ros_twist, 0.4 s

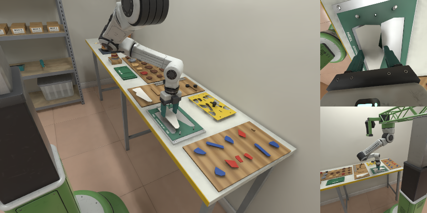R 509 57 900, -1 0 -100, 99 -11 -1, 59. Base. Camera 20 -512 1450, 50 66 -57, 82 -57 5

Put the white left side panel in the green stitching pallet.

twist: {linear: {x: 0.000, y: -0.001, z: -0.006}, angular: {x: 0.00, y: 0.00, z: 0.00}}
gripper: {position: 0.053}
cmd_vel: {linear: {x: 0.000, y: 0.000}, angular: {z: 0.000}}
